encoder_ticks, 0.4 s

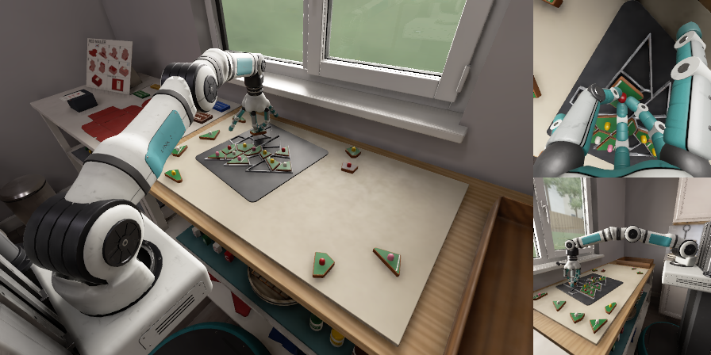R joints -23 70 36 3 70 136, 754 315 67, 4 7 -100, -40 -91 -8, 10, tips 0 -14 147, 102 -34 138, 8 11 146, -7 10 146, -102 -33 138. Torso joints 624. Base. Camera 47 -381 613, 56 53 -63, 64 -76 -7
1782,2843,2462,2086,2846,3599,10,0,-14,147,102,-34,138,8,11,146,-7,10,146,-102,-33,138,624,0,0,2048

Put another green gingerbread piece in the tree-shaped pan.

1783,2833,2489,2091,2821,3589,0,0,-9,144,102,-34,138,7,9,145,-6,8,145,-102,-33,138,624,0,0,2048
